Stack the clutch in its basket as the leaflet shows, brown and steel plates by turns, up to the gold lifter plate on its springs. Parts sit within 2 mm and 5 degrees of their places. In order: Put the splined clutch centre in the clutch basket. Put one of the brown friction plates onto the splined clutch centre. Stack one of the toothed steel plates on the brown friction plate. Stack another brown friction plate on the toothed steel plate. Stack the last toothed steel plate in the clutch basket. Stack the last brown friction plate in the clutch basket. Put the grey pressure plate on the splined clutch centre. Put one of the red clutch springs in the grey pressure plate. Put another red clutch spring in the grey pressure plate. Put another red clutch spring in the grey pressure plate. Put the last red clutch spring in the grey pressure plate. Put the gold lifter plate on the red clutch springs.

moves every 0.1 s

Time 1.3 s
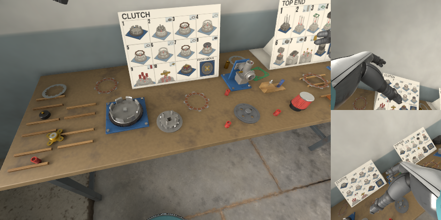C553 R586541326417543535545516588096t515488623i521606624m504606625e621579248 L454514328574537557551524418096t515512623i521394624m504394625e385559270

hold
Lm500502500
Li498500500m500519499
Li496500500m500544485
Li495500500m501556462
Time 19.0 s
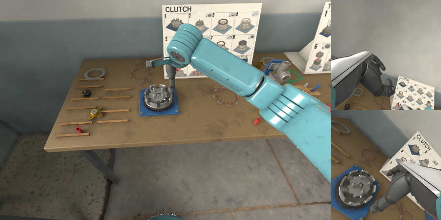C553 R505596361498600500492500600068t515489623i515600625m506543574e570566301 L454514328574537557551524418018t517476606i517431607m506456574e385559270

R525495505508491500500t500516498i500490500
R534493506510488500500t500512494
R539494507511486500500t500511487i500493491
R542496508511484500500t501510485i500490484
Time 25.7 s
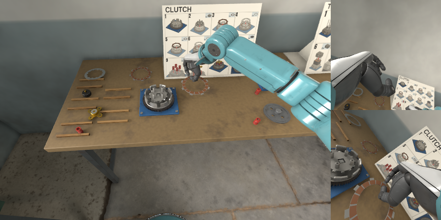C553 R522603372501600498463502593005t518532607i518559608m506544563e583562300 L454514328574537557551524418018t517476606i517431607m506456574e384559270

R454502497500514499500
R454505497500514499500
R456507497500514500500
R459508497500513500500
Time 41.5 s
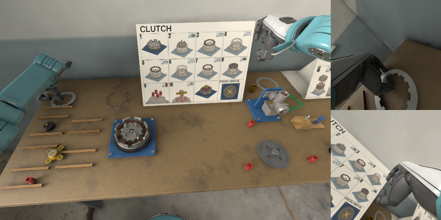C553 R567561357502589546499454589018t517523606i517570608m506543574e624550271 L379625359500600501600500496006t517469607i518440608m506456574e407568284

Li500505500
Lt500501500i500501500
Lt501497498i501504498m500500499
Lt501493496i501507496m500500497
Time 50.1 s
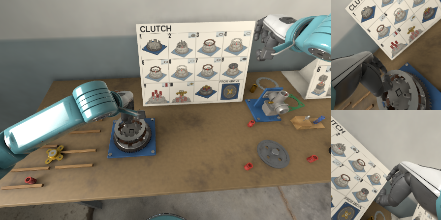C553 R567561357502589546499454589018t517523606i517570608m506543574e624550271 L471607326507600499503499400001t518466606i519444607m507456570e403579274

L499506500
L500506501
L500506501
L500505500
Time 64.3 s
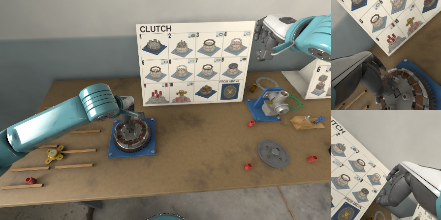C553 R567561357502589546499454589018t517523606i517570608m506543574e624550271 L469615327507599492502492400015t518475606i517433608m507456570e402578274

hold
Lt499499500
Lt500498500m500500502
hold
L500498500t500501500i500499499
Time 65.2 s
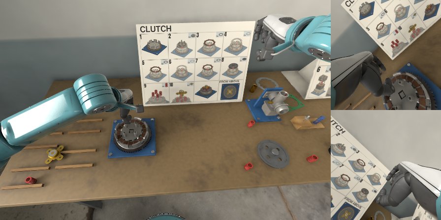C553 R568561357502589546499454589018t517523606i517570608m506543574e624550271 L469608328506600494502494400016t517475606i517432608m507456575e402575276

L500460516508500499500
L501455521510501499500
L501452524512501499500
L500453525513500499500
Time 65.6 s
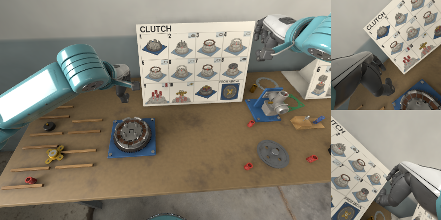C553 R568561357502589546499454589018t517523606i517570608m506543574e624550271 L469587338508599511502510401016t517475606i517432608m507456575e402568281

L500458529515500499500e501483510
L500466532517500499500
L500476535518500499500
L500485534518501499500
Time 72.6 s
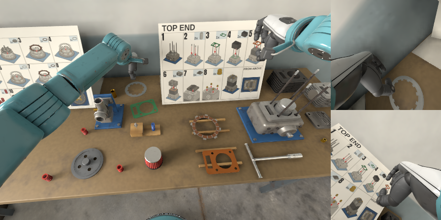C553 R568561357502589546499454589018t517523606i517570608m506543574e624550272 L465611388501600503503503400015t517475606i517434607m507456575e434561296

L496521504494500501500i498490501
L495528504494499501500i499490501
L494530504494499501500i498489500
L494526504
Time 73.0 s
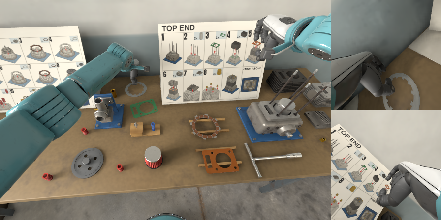C553 R567561358502589546499454589018t517523606i517570608m506543574e624550273 L465621389500600503502503400014t517475606i518435607m507456575e440562297

L493521502i498487500
L500505505499500500500t500498500i498487501
L499501504i498485501
hold
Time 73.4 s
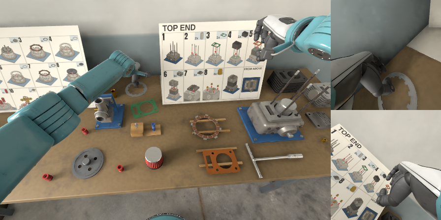C553 R568561357502589546499454589018t517523606i517570608m506543574e624550272 L466623389501600508502508400012t517473606i518437607m507456575e439565295

Li498484501
Li498484501
Lt500501500i498483501
L499491504t500502500i498481500
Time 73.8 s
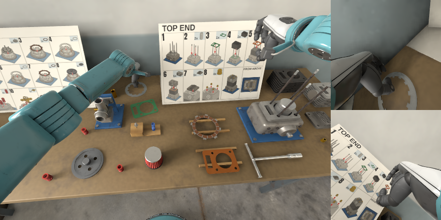C553 R568561357502589546499454589018t517523606i517570608m506543574e624550273 L466623389500600507502507400012t517473606i517435607m507456575e440565295

L499482504i498480500
L499472505i498481500
L499463506
L498464506i498482500
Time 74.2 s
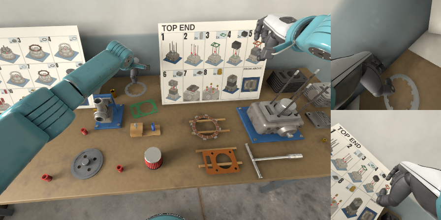C553 R567561357502589546499454589018t517523606i517570608m506543574e624550272 L466616387500600503502503400016t517475606i517430608m507456575e436563295

L499471507
L498479508i498485499
Li498486499
L498490508
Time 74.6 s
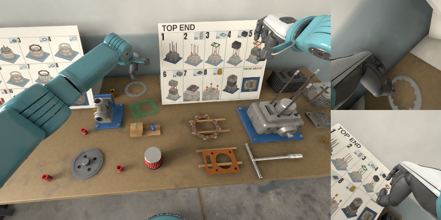C553 R568561357502589546499454589018t517523606i517570608m506543574e624550272 L466611387499600502502502400017t517475606i517430608m507456575e435561296

Li498486499
L498491507i498487499
L498490501
L499489492
L500489486501502500500i499491500
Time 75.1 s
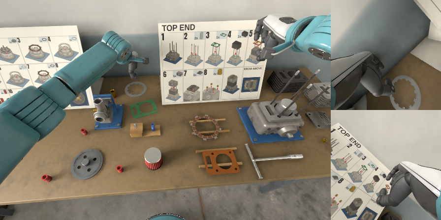C553 R567561357502589546499454589018t517523606i517570608m506543574e624550271 L466609385500600503502503400021t517475606i516421608m507456575e432562295

L502491484502506501500i500499500
L503489486505511502500i501510500
L503487489506515502500i501512500e475501493
L502485491507517502500i501511500
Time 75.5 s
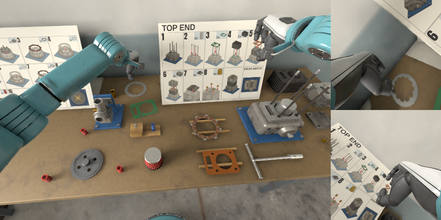C553 R567561357502589546499454589018t517523606i517570608m506543574e624550271 L467603379498599512484511402018t517475606i517428608m507456575e422565292

L502485491508517503500
L502485491508517503500
L503485491507517503500
L502485492507517502500
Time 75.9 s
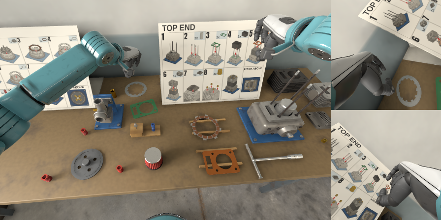C553 R568561357502589546499454589018t517523606i517570608m506543574e624550271 L468597376498597524460521411016t517475606i517431608m507456575e413565289

L502485492508517502500
L502485492508517502500
L502486492508517503500
L502485492508516503500
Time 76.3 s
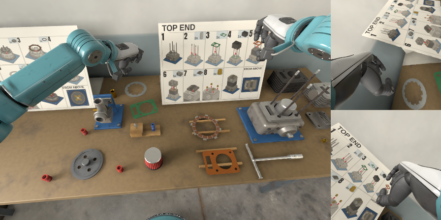C553 R568561357502589546499454589018t517523606i517570608m506543574e624550271 L469591373501594534441528424016t517475606i517431608m507456575e406563286

L502485492508516503500
L502485492508517502500
L501486492507517502500
L501488493506515502500
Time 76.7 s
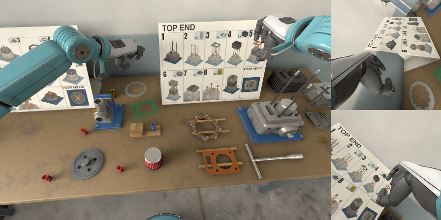C553 R568561357502589546499454589018t517523606i517570608m506543574e624550271 L470584370507589545422533447016t517475606i517431608m507456575e401561284

L502490494505512502500
L501494497503507501500
L500498499
hold
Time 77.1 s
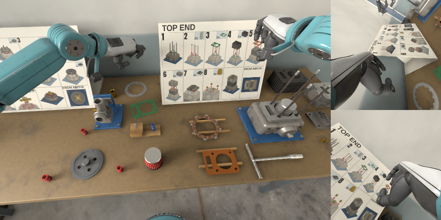C553 R568561357502589546499454589018t517523606i517570608m506543574e624550271 L470582369510587548417534455016t517475606i517431608m507456575e399559283

hold
B502502500
B510509500
B521520501
L498502502500500500500 B530528501
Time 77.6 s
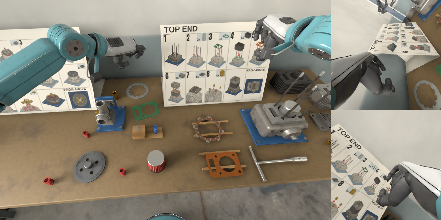C553 R567561357502589546500454589018t517523606i517570608m506543574e623550272 L470582369510587548417534455016t517475606i517431608m507456575e398559284

B532529501
B526523501
B514512500
hold
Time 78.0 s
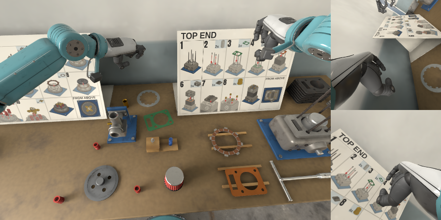C553 R568561357502589545499455589018t517523606i517570608m506543574e624550271 L471582369510587547417534455016t517475606i517431608m507456575e399559283

hold
hold
hold
hold
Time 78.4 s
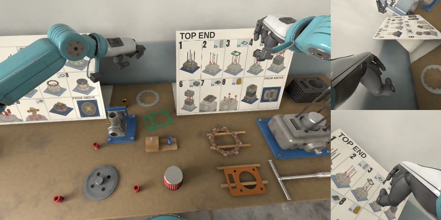C553 R568561357502589546499454589018t517523606i517570608m506543574e624550271 L470582369510587548417534455016t517475606i517431608m507456575e399559283

hold
L507509500495500501500
L513520501490500502500
L519528502486500503500
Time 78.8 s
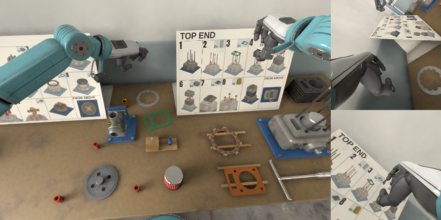C553 R568561357502589546499454589018t517523606i517570608m506543574e624550271 L473586369509591541417529453016t517475606i517431608m507456575e402560285

L521532502484500504500
L523534502483501504500
L523535502483501504500
L522533502484500504500
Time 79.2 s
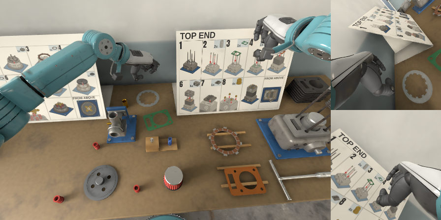C553 R568561357502589546499454589018t517523606i517570608m506543574e624550271 L481599369505598521415515449016t517475606i517431608m507456575e417560292

L520530502486500503500
L515522501490500502500
L509514500493500502500
L504507500
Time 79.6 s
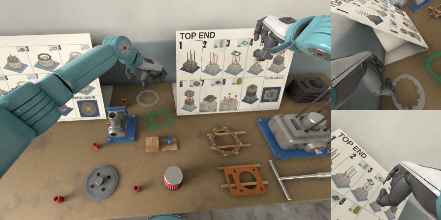C553 R567561357502589546499454589018t517523606i517570608m506543574e624550271 L488610368501600501415501448016t517475606i517431608m507456575e431560295

L502504500498500501500
hold
L501500501
hold
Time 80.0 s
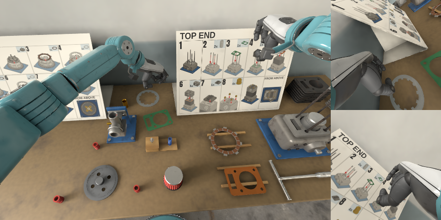C553 R567561357502589546499454589018t517523606i517570608m506543574e624550271 L489612368500600500415500448016t517475606i517431608m507456575e434559296

hold
L500500500
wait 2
L500510500
L500519500
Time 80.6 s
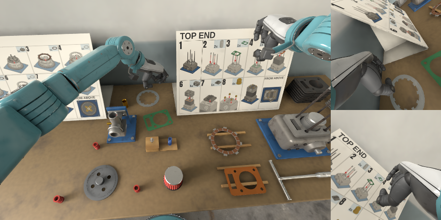C553 R568561357502589546499454589018t517523606i517570608m506543574e624550271 L489613369500600500415500448016t517475606i517431608m507456575e434560296

L501524500
L501522501501500500500
L500519500
L500516500
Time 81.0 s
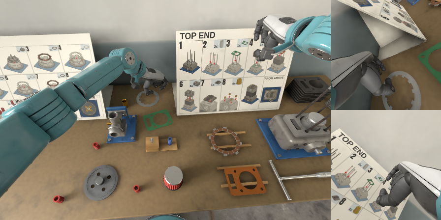C553 R568561357502589546499454589018t517523606i517570608m506543574e624550271 L489621369500600500415500448016t517475606i517431608m507456575e438564295

L500512500
L500510500
hold
hold
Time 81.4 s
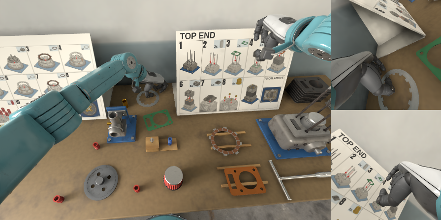C553 R568561357502589546499454589018t517523606i517570608m506543574e624550272 L489626369500600501415500448015t517475606i517432607m507456575e440565294

Li500502500m500500499
Lt500497499i500504499m500500497
Lt500493498i501508498
Lt501490497i502510496m500500497
Lt501490497i501509497m500500497
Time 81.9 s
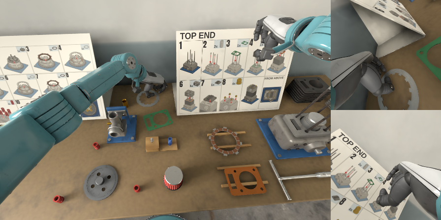C553 R567561357502589546499454589018t517523606i517570608m506543574e624550271 L489626369500600500415500448006t517469604i518439605m507456571e440565294

Lt501492498i501507498m500500497
Lt501494499i501505500m500500497
Lt501495499i501504500m500500497
Lt501496499i501505500m500500497
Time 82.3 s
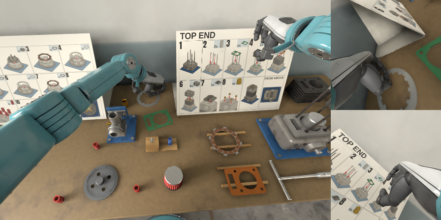C553 R567561357502589546499454589018t517523606i517570608m506543574e624550271 L489626369500600500415500448000t518460602i520446603m507456568e440565294

L500499500t500495499i500505500m500500497
L500496500t500495499i500506499m500500497
L500492500t501494498i501506499
L500493500t499503503i499497503m500500501
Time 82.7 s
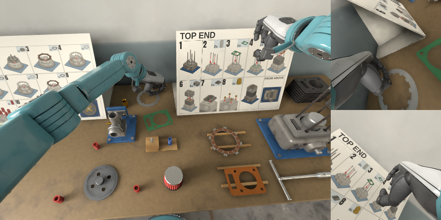C553 R568561357502589546499454589018t517523606i517570608m506543574e624550271 L489624369500600500415500448000t518460604i520449605m507456564e439564294

L500497499t500498503i500500503m499500510
hold
Lt500496501
L500500500t500497498i500504498m500500502
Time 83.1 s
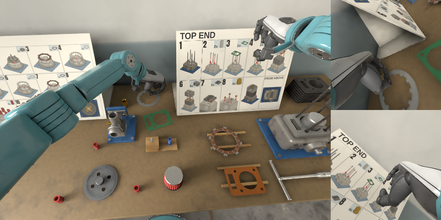C553 R568561357502589546499454589018t517523606i517570608m506543574e624550271 L489624369500600500415500448000t518459607i519447609m506456573e438564294

Lt500500498i500501498
Lt500507500i499493499
Lt499513501i498485500m500500501
Lt500514500i498485500
Lt500510500
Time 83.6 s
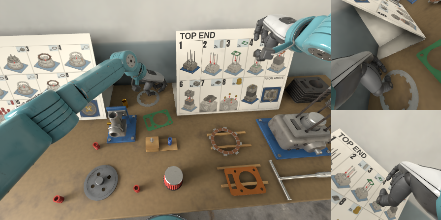C553 R568561357502589546499454589018t517523606i517570608m506543574e624550271 L489624369500600500415500448005t517467607i518438608m506457574e438564294

hold
Lt500502500
hold
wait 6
L500502500
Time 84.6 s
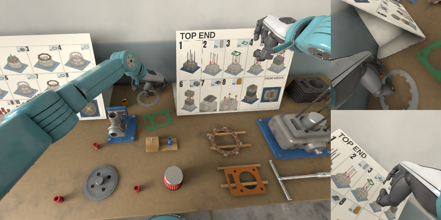C553 R567561357502589546499454589018t517523606i517570608m506543574e624550271 L489624369500600500415500448015t517475607i517432607m506457574e438564294

L501504500500501500500
L501506500500502500500
L501506500499503500500
L501504499
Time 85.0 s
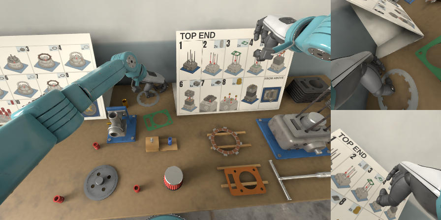C553 R568561357502589546499454589018t517523606i517570608m506543574e624550271 L490625369500600500413500450015t517475606i517432607m506457575e441564294

hold
hold
Lt500499500i500500501
Lt500495500i500504501
L500503500
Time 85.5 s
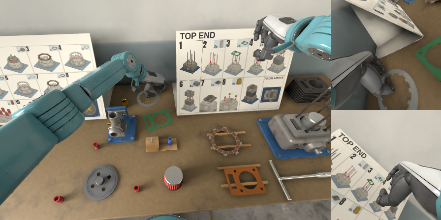C553 R567561357502589546499454589018t517523606i517570608m506543574e624550271 L490625369500600500413500451012t517472606i517433607m506457574e442564295

Li500504501
L499502500i501505500
hold
Lt501498500i501505500
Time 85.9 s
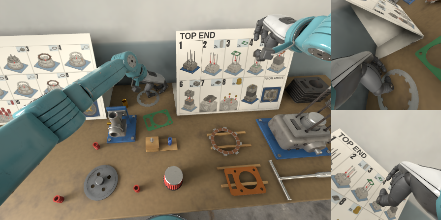C553 R567561357502589546499454589018t517523606i517570608m506543574e624550271 L490625369500600500413500451007t517469606i518438607m506457574e442564295

Lt500498500i500504501
Lt500497500i500504501
Lt500497500i500504501
L499503499t500497500i500505500
